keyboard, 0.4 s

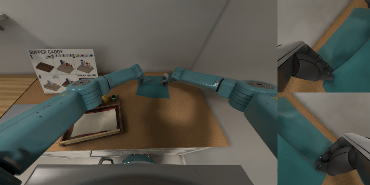R 204 537 500, 0 100 2, 0 -2 100, 0, tips 14 42 124, 21 48 125, 5 47 125. L 19 529 507, 0 100 1, -16 1 -99, 0, tips 16 -37 127, 22 -49 125, 8 -48 126. Base. Head 0 52. Camera 1358, 0 79 62, 100 0 0

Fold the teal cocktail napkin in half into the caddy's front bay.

R> r8 z38 thumb -1 -29 5 index 0 26 2 middle 0 22 1 L> r15
